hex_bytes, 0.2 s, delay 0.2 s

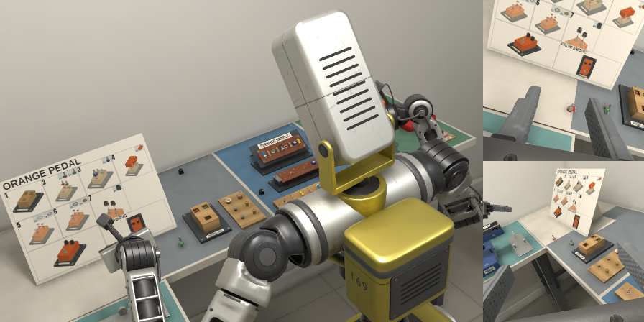R 145 676 1147, -97 23 2, 3 3 100, 110. L -381 759 911, -42 46 78, 85 -8 51, 49. Base. Camera 982, -7 53 84, 99 14 0

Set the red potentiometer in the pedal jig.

8008008008008008000007CC8918588FB70479C8DE800800800
